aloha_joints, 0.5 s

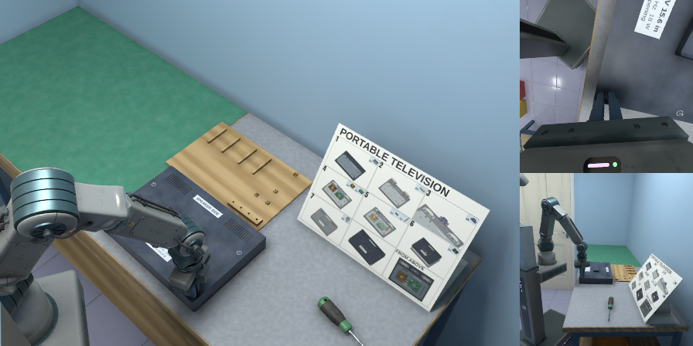R joints 124 28 35 126 -29 34 -117, 32 -394 67, 0 1 -100, 76 -65 0, 8. Torso joints 542. Base. Camera -691 -348 1286, 63 -19 -75, -29 -96 -1
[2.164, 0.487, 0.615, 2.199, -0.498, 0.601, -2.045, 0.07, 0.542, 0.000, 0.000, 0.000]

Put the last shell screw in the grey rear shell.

[1.894, 0.428, 0.295, 2.201, -0.243, 0.547, -1.124, 0.00, 0.542, 0.000, 0.000, 0.000]
